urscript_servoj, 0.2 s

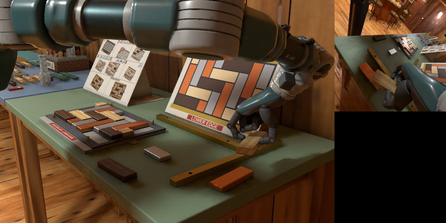R joints 92 90 -108 74 130 -85 -110, 363 -514 928, 0 -1 -100, 5 100 -1, 19, tips 17 23 107, 17 69 108, 6 44 63, -10 42 57, -22 41 51. Torso joints 717. Base. Camera -379 -698 1232, 84 46 -29, 47 -88 -2
servoj([1.6004, 1.5677, -1.8820, 1.2929, 2.2638, -1.4841, -1.9207])
rq_move(205)
set_thumb([0.017, 0.023, 0.107])
set_index([0.017, 0.069, 0.108])
set_middle([0.006, 0.044, 0.063])
set_ring([-0.010, 0.042, 0.057])
set_little([-0.022, 0.041, 0.051])
set_torso([0.717])
set_base([0.000, 0.000, 0.0000])

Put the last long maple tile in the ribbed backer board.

servoj([1.5971, 1.5755, -1.8421, 1.5060, 2.1921, -1.4613, -1.8428])
rq_move(244)
set_thumb([0.017, 0.033, 0.103])
set_index([0.019, 0.058, 0.103])
set_middle([0.006, 0.045, 0.063])
set_ring([-0.010, 0.042, 0.056])
set_little([-0.022, 0.042, 0.051])
set_base([0.000, 0.000, 0.0001])
